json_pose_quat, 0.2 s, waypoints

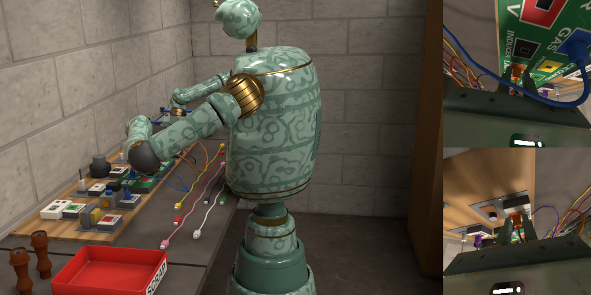R 424 -252 56, 1 57 -82, -100 2 1, 23. L 429 -22 57, 1 -58 -82, 100 -1 1, 23. Base. Camera -165 1532 641, 20 -93 -31, -98 -20 -4
{"right": {"position": [0.424, -0.252, 0.056], "rotation": [0.213, -0.667, 0.682, 0.212], "gripper": 0.023}, "left": {"position": [0.429, -0.022, 0.057], "rotation": [0.219, 0.678, 0.670, -0.210], "gripper": 0.023}, "base": [0.000, 0.000, 0.000]}

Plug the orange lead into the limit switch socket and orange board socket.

{"right": {"position": [0.425, -0.255, 0.062], "gripper": 0.030}, "left": {"position": [0.428, -0.019, 0.062], "gripper": 0.030}}
